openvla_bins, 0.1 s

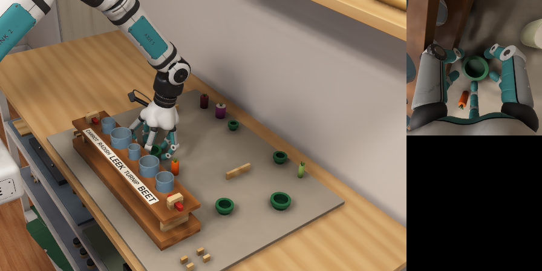R -145 34 1389, -27 81 51, 95 16 25, 71, tips 0 -43 147, 41 -13 147, 25 35 147, -26 35 147, -40 -13 147. Base. Camera 1729, 4 -82 -58

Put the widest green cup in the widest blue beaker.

128 129 129 128 128 128 98 128 129 128 127 128 128 128 127 128 128 128 128 129 128 128 128 128 128
